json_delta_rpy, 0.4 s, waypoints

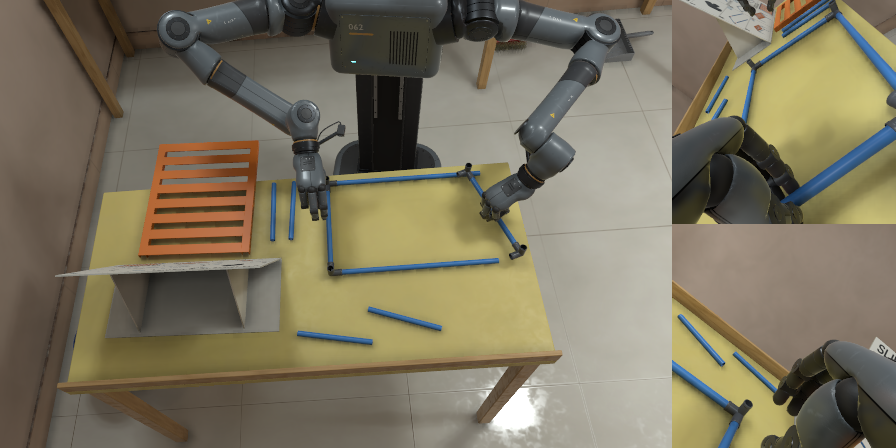R 518 -115 903, 41 10 -90, 88 19 43, 29, tips 17 24 123, 26 70 124, 6 70 124, -13 40 67. L 431 306 821, 1 0 -100, -50 86 0, 7, tips 16 -31 124, 24 -55 125, 6 -55 124, -13 -42 57. Base. Camera 1207 94 2051, -49 -12 -86, -14 99 -6

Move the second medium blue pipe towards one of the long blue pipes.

{"right": {"position": {"x": -0.1, "y": 0.4, "z": 0.4}, "rotation": {"roll": 0.0, "pitch": -0.2, "yaw": -0.3}, "grip": 0.30, "thumb": {"thumb_x": 0.0, "thumb_y": -0.3, "thumb_z": 0.1}, "index": {"index_x": 0.1, "index_y": -0.8, "index_z": -0.5}, "middle": {"middle_x": 0.0, "middle_y": -0.5, "middle_z": -0.5}, "ring": {"ring_x": -0.2, "ring_y": 0.0, "ring_z": -1.4}}, "left": {"position": {"x": -13.3, "y": 40.2, "z": -4.4}, "rotation": {"roll": 0.0, "pitch": 0.7, "yaw": -13.5}, "grip": 0.00, "thumb": {"thumb_x": 3.2, "thumb_y": -23.7, "thumb_z": -7.8}, "index": {"index_x": -1.0, "index_y": 10.5, "index_z": -3.8}, "middle": {"middle_x": 0.0, "middle_y": 7.6, "middle_z": -3.6}, "ring": {"ring_x": 0.2, "ring_y": 0.8, "ring_z": 0.4}}}
